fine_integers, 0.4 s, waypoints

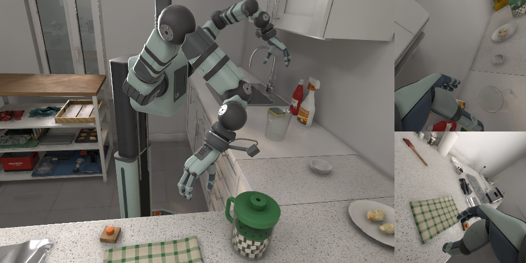R 364 -465 186, 1 -1 -100, -61 -80 0, 55, tips 12 5 105, 20 73 105, 5 74 105, -8 34 55. L 485 290 376, 0 0 -100, -100 0 0, 81, tips 13 10 103, 18 -89 104, 3 -89 105, -11 -90 102. Base. Camera 489 -951 604, -25 86 -45, 95 31 6
36440,-46527,18574,29748,-10051,237,5520,1194,549,10476,1979,7268,10529,487,7391,10504,-814,3411,5540,48546,29020,37634,22200,-22189,-15,8060,1261,1028,10332,1774,-8898,10427,337,-8947,10526,-1056,-9014,10208,0,0,0

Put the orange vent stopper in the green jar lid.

26886,-49272,15643,29945,-9441,125,5255,1296,703,10477,1979,6968,10529,486,7031,10505,-812,3413,5555,48536,28976,37647,22201,-22191,-2,8060,1261,1028,10332,1774,-8898,10427,337,-8947,10526,-1056,-9014,10208,1,6,2
